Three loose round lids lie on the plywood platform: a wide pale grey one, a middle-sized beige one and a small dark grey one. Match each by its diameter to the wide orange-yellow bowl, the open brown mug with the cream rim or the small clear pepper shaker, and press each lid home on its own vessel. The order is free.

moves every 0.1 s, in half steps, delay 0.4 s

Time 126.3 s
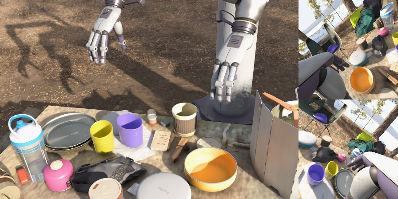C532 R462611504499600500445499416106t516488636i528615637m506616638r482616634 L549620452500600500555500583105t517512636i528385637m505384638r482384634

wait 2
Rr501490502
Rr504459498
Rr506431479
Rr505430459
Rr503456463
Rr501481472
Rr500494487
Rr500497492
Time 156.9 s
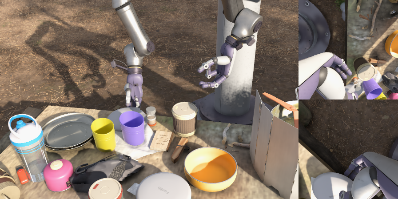C532 R467682526492524403502597524040t516524636i525580638m506580638r489530588 L540641506409521463481402492046t516480637i525417638m505417638r489469588

Rt500503500i500495500m500495500
Rt500503500i500495500m500495500
Rt500503500m500495500
Rt500503500i500495500m500495500
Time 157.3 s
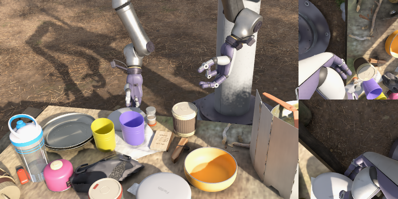C532 R467682526492524403502597524034t516526636i525577638m506576638r489530588 L540641506409521463481402492046t516480637i525417638m506417638r489469588

Rt500503500i500495500m500495500
Rt500503500i500495500m500495500
Rt500504500i500495500m500495500
Rt500504500i500495500m500495500
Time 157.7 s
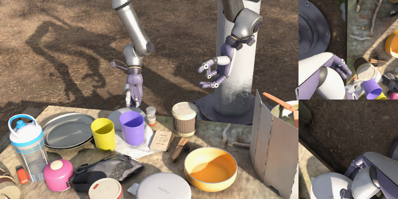C532 R467682526492524403502597524025t517529636i524571638m505570638r489530588 L540641506409521463481402492046t516480637i525417638m505417638r489469588

Rt500504500i500495500m500495500
Rt500504500i500495500m500495500
Rt500504500i500495500m500495500
Rt500499500i500495500m500500499
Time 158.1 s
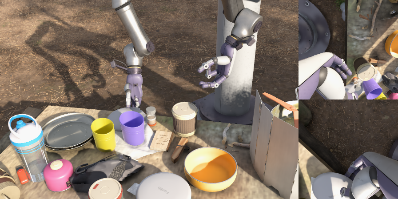C532 R467682526492524403502597524015t517533637i524565638m505565638r489530588 L540641506409521463481402492046t516480637i525417638m505417638r489469588

Rt500507498i500497499m500496498r500500499
Rt502521493i499491496m500490495r500499496
Rt504534486i499486493m500484492r500498495
Rt504535484i499483491m500483490r500499495
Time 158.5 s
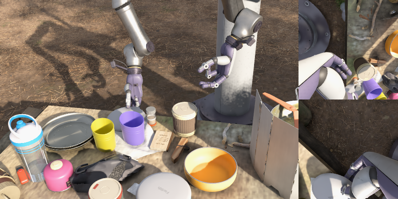C532 R467682526492524403502597524009t517535637i523560638m505560639r489530588 L540641506409521463481402492046t516480637i525417638m505417638r489469588

Rt504535484i499482492m500482490r500499495
Rr500499495
Rr500499495
Rr500499495
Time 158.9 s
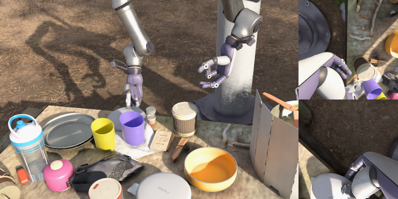C532 R467682526492524403502597524005t517538636i523559638m505559638r489529585 L540641506409521463481402492046t516480637i525417638m505417638r489469588

Rr500499495
Rr500499495
Rm500482489r500500495
R500496500497502499500
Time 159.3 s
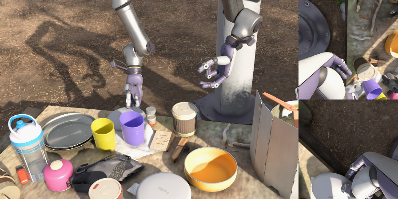C532 R467682526492524403502597524005t517538636i523560638m505559638r489528579 L540641506409521463481402492046t516480637i525417638m506417638r489469588

R500492500495502498500
R499490503493500499500
R500490504494500501500
R504488507494500501500
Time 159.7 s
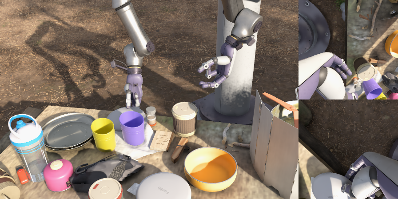C532 R467682526492524403502597524005t517538636i523560638m506559638r489527573 L540641506409521463481402492046t516480637i525417638m506417638r489469588

R503486510496500500500
R502486513496500500500t502534484i498481491m500484491r500500499
R504482512496500500500
R505466515
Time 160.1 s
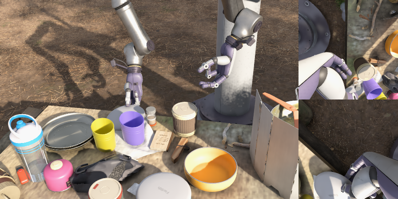C532 R467680526492519402502598519004t518538636i523560638m505558637r489528572 L540641506409521463481402492046t516480637i525417638m505417638r489469588

R507448514500498500500
R512428505
R516414496502496499500
R525408488502494499500
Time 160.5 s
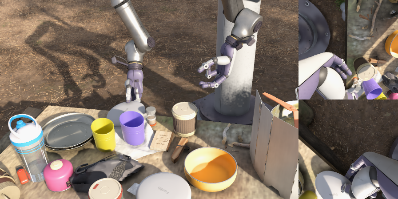C532 R468675529491517402502599516004t518538636i523559638m506557637r489528571 L540641506409521463481402492046t516480637i525417638m505417638r489469588

R532412480500492500500
R549426469498492501500
R565444459498492501500
R574460452498490501500t501535484m500485491
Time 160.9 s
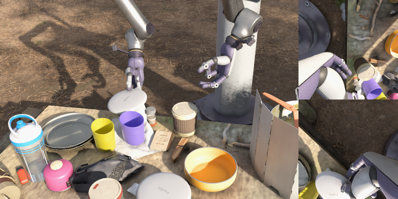C532 R471659530493518402502598518004t518538636i523559638m506557637r489528571 L540641506409521463481402492046t516480637i525417638m505417638r489469588

R577472448498490501500
R581482447499492498500
R580488449499492498500
R566490458498492501500
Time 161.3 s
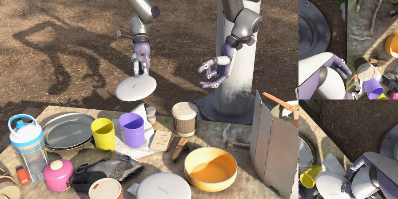C532 R483645522499518402500598518004t518537636i523559638m505557637r489528571 L540641506409521463481402492046t516480637i525417638m505417638r489469588

R549492469
R525496483500498500500
R508498494
hold
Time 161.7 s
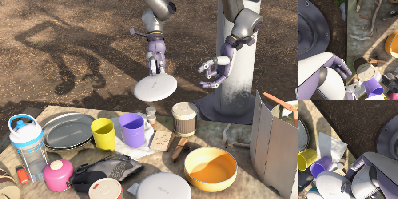C532 R500641511505518402500598518004t518537636i523559638m505557637r489528571 L540641506409521463481402492046t516480637i525417638m505417638r489469588

Rt500535484m500486492
L495496498501500497500t500497500i500503500m500503500
L477488489505500493500t500495500i500502500m500502500r500500499
L456482479511500486500t501488498i500505499m500505498r500501496
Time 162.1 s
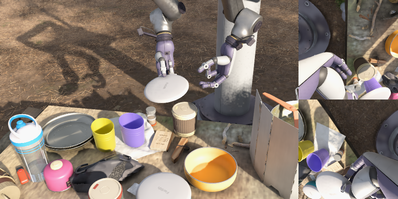C532 R505640508507518402499598518004t518537636i523559638m505557637r489528571 L540641506409521463481402492046t516480637i525417638m505417638r489469588

L439478472513500485500t500497500i500501500m500502500r500501500
L434480470511500486500t500502500m500501500r500500501
L443488475m500499501
L457494481503500496500
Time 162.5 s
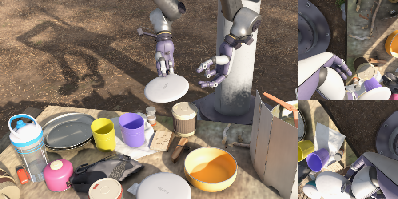C532 R505640508507518402499598518004t518537636i523559638m505557637r489528571 L537640504410525464477403489040t516476637i525419638m505419638r489469588

L479500493
hold
hold
hold
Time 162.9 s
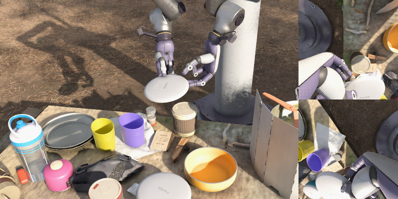C532 R505640508507518402499598518004t518537636i523559638m506557637r489528571 L524637498412534466470406483039t516476637i525420638m505421638r489469588

Lt500495500i500504500m500505500
hold
Rt499535484 Li500504500m500505500
Lt500496500i500504500m500505500
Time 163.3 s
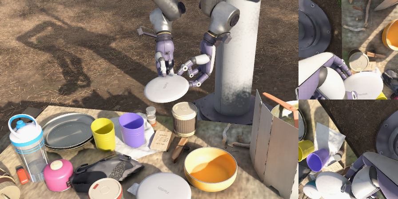C532 R505640508507518402499598518004t518537636i523559638m505557637r489528571 L523637498413535466469406483039t516476637i525420638m505421638r489469588

Lt500497500i500504500m500505500
Lt500497500i500504500m500505500
Lt500496500i500504500m500505500
Li500504500m500505500
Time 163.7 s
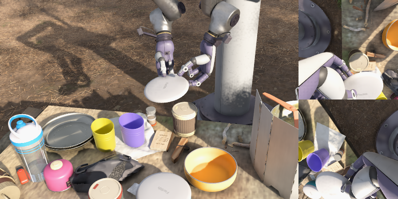C532 R505640508507518402499598518004t517537636i523559638m506557637r489528571 L523637498413535466469406483030t517472637i525424638m505426638r489469588

Lt500496500i500504500m500500499
Lt500496500i500504500m500499500
Lt500496500i500504500
Lt500496500i500502500
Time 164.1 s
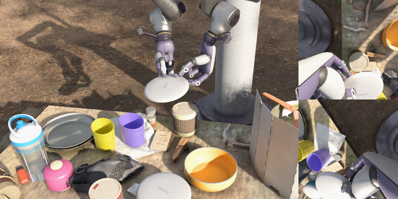C532 R505640508507518402499598518004t517537636i523559638m506557637r489528571 L523637498413535466469406483021t517468637i524429638m506431638r489469588

Lt500496500i500499500
Lt500496500
Lt500496500
Lt500496500
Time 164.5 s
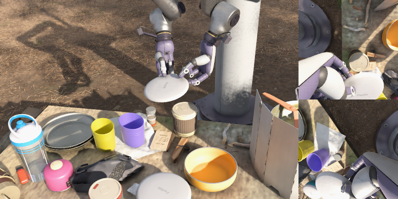C532 R505640508507518402499598518004t517537636i523559638m506557637r489528571 L523637498413535466469406483015t517463637i524433638m505431638r489469588

Lt499496500
Lt499496500
Lt500501500i500501500m500501500
Lt501488495i499509498m500508497r500501498
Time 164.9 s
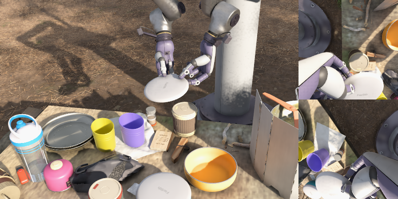C532 R505640508507518402499598518004t517537636i523559638m506557637r489528571 L523637498413535466469406483011t517459637i524431638m505431638r489469588

Lt503475488i499515495m500515493r500502495
Lt504467483i498519493m500518491
Lr500501495
Lr500501495
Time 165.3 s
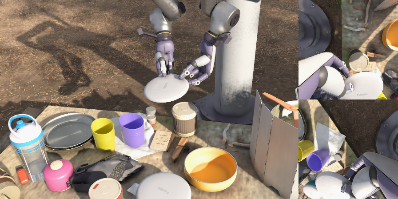C532 R505640508507518402499598518004t517537636i523559638m505557637r489528571 L523637498413535466469406483010t517457637i524431638m506430638r489469588

Lr500501495
Rt498535484m500487493 Lr500501495
Rt499533485i499482492 Lr500501495
Rt498517495i499491497m500494497 Lr500501495
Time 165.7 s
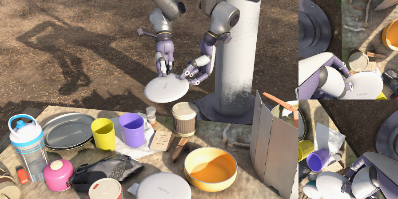C532 R505640508507518402499598518004t517537636i523559638m506557637r489528571 L523637498413535466469406483005t517454636i524433638m505433637r489471582

Rt501500500i500501500m500500499 Lr500500495
Rt500499500m500501500
Rt500499500i500502500m500502500
Rt499499499i500502500m500502500 Li499518492r500500498
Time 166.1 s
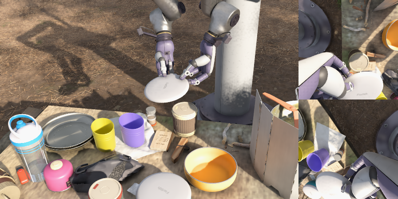C532 R505640508507518402499598518005t517537636i523559638m505558637r489528571 L523637498413535466469406483005t517454636i524433638m506433637r489473576

Rt500498499i500503500m500504500
Rt499492499i501511499m500512500r500501507
Rt499488500i501515500m500517500r500501510
Rt499485501i502517500m500519501r500502512
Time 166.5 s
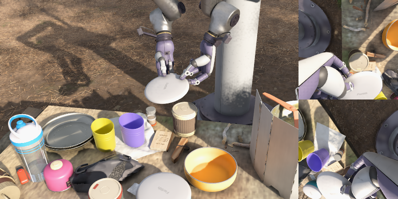C532 R505640508507518402499598518009t518534637i523561638m506559637r489528571 L523637498413535466469406483005t517454636i524433638m505433637r489472572

Ri501514500m500515500r500502510
Rt500495500r500502508
hold
Rm500501500
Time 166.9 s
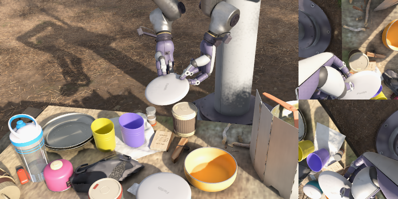C532 R505640508507518402499598518031t517526636i524574638m505573637r489528578 L523637498413535466469406483004t517454636i524433637m505434637r489473571

hold
hold
hold
R500500513
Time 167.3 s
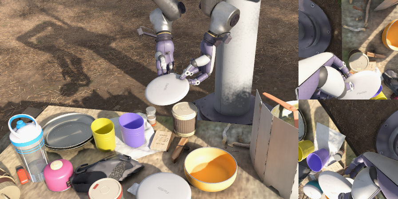C532 R505640508507518402499598518049t516519637i526585638m505585637r489531587 L523637498413535466469406483004t517454636i524433637m505434637r489473571

R498500537
R490500561502502499500
R479500575503506501500
R466500575504512500500 L503500492498496501500
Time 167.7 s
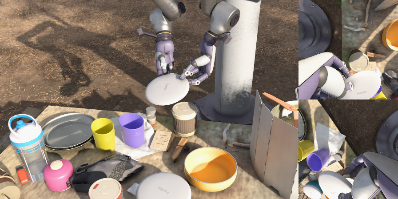C532 R505640508507518402499598518050t516519636i526585638m505585638r489531588 L523637498413535466469406483004t517454636i524433637m505434637r489473571

R456498569506518499500 L509502482498490501500
R456498555507518501500 L514506471497484504500
R461500544507516501500 L518508460496478504500
R475500526504512500500 L522510454495474503500
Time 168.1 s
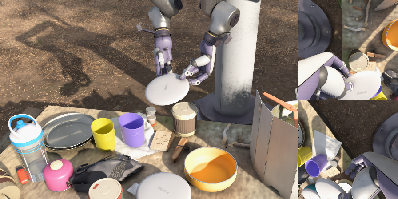C532 R503640520505519402499598519050t516519636i526585638m506585638r489531588 L523637498413535466469406483004t517454636i524433637m505434637r489473571

R490500512 L523510451495470503500
L523510451495470503500
R500500500 L523512451495472503500
L523514448495472503500
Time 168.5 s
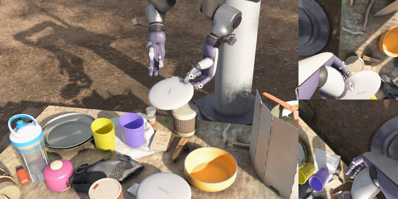C532 R492640533491524403502597524050t517519636i526585638m505585638r489531588 L526638490417532453474405482004t517455636i524433637m505434637r489473571

L523518446495470503500
L523524448495470503500
L523530446496470504500
L522536445497472504500
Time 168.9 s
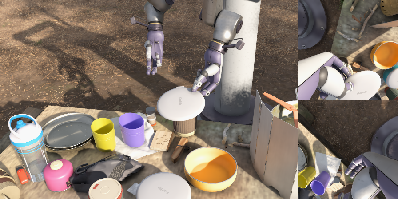C532 R492640534490524404503597524050t517519636i526585638m506585638r489531588 L532640478429528436480404481004t517455636i524433637m506434637r489473571

L523546444496472502500
L523552446496474502500
L521558452498476501500
L519556457498480501500
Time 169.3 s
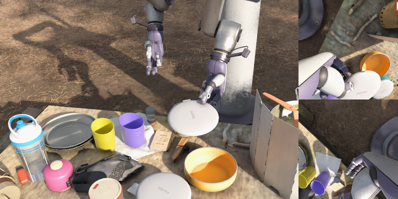C532 R492640534490524404503597524050t517519636i526585638m505585638r489531588 L537646466444524421487403480004t517455636i524433637m506434637r489473571

L514546469500486500500
L508530480500492500500
L503512492
L501502497500498500500
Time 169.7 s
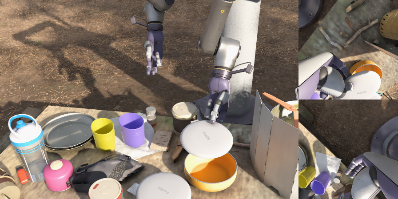C532 R492640534490524404503597524050t517519636i526585638m506585638r489531588 L542656455458521412491402481004t517455636i524433637m505434637r489473571

L500500500
hold
L499506503499500498500t502469484m500515493
L497512504495500498500
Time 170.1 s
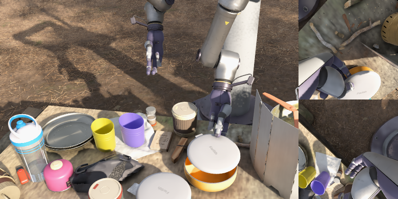C532 R492640534490524404503597524050t517519636i526585638m505585638r489531588 L545663450464520409493402481004t517455636i524433637m506434637r489473571

L497518504492502497500
L496518502492500497500
L497520504494500496500
L499522503496500497500
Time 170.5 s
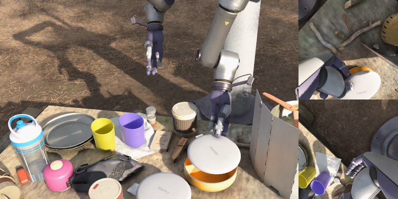C532 R492640534490524404503597524050t517519636i526585638m505585638r489531588 L545664451465520408492402481004t517455636i524433637m505434637r489473571

L501518502497500499500
hold
hold
Lt502470485i499518493m500514493
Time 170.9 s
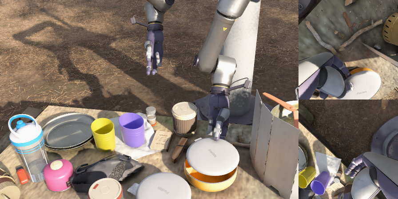C532 R492640534490524404503597524050t517519636i526585638m506585638r489531588 L544668451465516408490401487004t517455636i524433637m505434637r489473571

Lt500485494i499509497m500507497
Lt500501500i500499500m500499500
hold
Lt500501500i500498500m500498500
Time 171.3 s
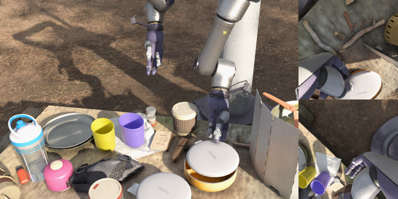C532 R492640534490524404503597524050t517519636i526585638m505585638r489531588 L544669451465515407490401488004t517455636i524433637m505434637r489473571

Lt500501500i500498500m500498500
Lt500503500i500497500m500497500
Lt500510500i500495500m500495500r500499508
Lt499510500m500497500r500499510
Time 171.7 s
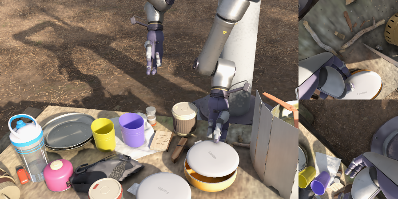C532 R492640534490524404503597524050t517519636i526585638m506585638r489531588 L544669451465515408490401487009t517457636i524431638m506432637r489473571

Li500498500m500499500r500498514
Li500501500m500502500r500498510
Li500503500r500498507
Li500503500r500499504
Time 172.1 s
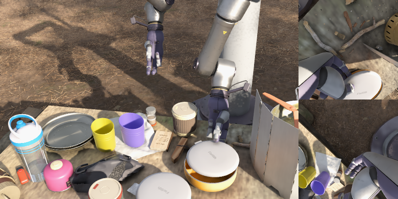C532 R492640534490524404503597524050t517519636i526585638m506585638r489531588 L544669451465515408490401487018t517462636i524427638m506428637r489472574

L503500505503498501500r500499502
L506500517505496502500
L507498523506496504500
L508498525508496503500
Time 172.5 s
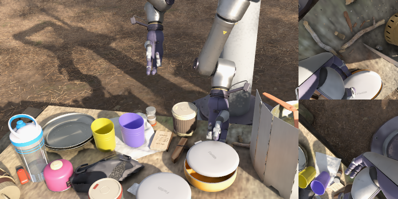C532 R492640534490524404503597524050t517519636i526585638m506585638r489531588 L544669451465515408490401487022t516467636i524428638m505429637r489470586

L508494521507496501500
L504488513505496502500
L503488505
L500494500
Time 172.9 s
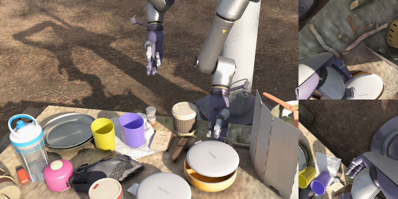C532 R492640534490524404503597524050t517519636i526585638m505585638r489531588 L545669455467518407492402483022t516467636i524429638m506429637r489469588

hold
hold
hold
L499500494
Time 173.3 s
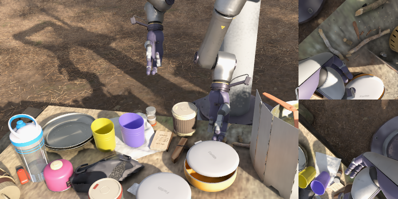C532 R492640534490524404503597524050t517519636i526585638m506585638r489531588 L546667457469521407493402480022t516467636i524429638m506429637r489469588

L495500485
L493500481
L493500481
L492500479
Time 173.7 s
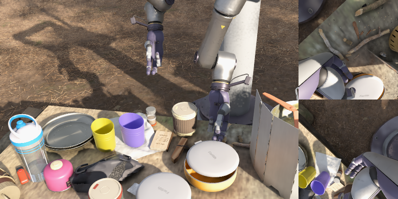C532 R492640534490524404503597524050t517519636i526585638m506585638r489531588 L546667457469521407493402480022t516467636i524429638m505429637r489469588

L492500479
L493500481
L494500483
L495502485
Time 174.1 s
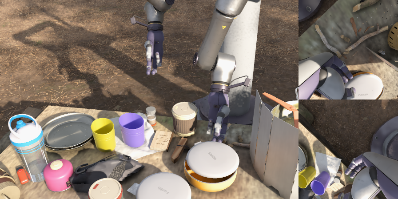C532 R492640534490524404503597524050t517519636i526585638m505585638r489531588 L545667453469521407493402480022t516467636i524429638m506429637r489469588

L496502488
L497500495
hold
hold
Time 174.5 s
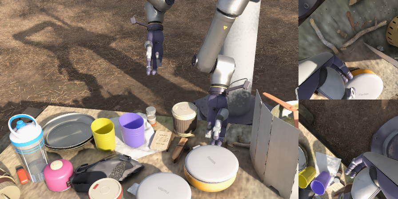C532 R492640534490524404503597524050t517519636i526585638m506585638r489531588 L543667449469521407493402480022t516467636i524429638m506429637r489469588

hold
L503482505504502498500t500497500i500504500m500504500
L504462507508502498500
L501446502510504497500i500504500m500504500
